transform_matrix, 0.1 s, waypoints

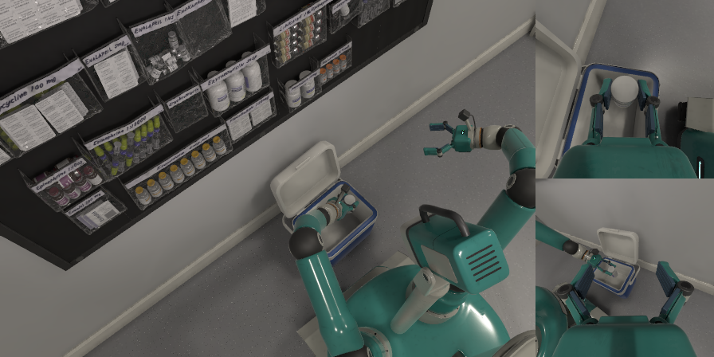R 418 -414 592, 74 57 -36, 54 -82 -19, 96. L 501 -186 289, 15 -73 -67, -98 -19 0, 40. Camera 10 335 1893, 42 -19 -89, -59 -80 -11
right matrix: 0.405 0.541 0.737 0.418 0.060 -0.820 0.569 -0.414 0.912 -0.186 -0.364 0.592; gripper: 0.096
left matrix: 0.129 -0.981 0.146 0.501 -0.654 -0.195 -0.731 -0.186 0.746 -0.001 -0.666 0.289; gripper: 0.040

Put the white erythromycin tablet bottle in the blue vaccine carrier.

right matrix: 0.404 0.541 0.738 0.418 0.060 -0.820 0.569 -0.414 0.913 -0.185 -0.364 0.592
left matrix: 0.129 -0.981 0.146 0.506 -0.653 -0.195 -0.732 -0.191 0.746 -0.001 -0.666 0.269; gripper: 0.001
